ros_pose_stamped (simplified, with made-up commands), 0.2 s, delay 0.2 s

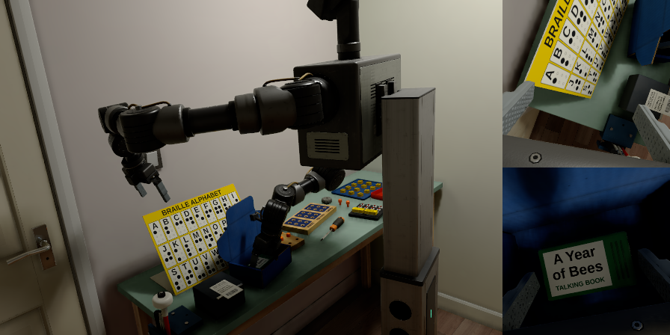R 374 75 47, 37 1 -93, 3 -100 0, 110. L 597 316 349, -2 -38 -93, -100 5 0, 110. Base. Camera -408 1110 751, 58 -77 -27, -81 -58 -10
right_pose: {position: {x: 0.3738, y: 0.0751, z: 0.0474}, orientation: {x: -0.982, y: -0.014, z: -0.191, w: 0.000}}
right_gripper: {position: 0.1099}
left_pose: {position: {x: 0.5972, y: 0.3162, z: 0.3486}, orientation: {x: 0.675, y: -0.713, z: 0.132, w: 0.139}}
left_gripper: {position: 0.1100}
base: {forward: 0.0000, left: 0.0000, turn_left: 0.000}

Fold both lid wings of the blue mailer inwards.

right_pose: {position: {x: 0.3534, y: 0.0519, z: 0.1081}, orientation: {x: -0.981, y: -0.013, z: -0.191, w: 0.000}}
left_pose: {position: {x: 0.5970, y: 0.3163, z: 0.3487}, orientation: {x: 0.675, y: -0.713, z: 0.132, w: 0.139}}
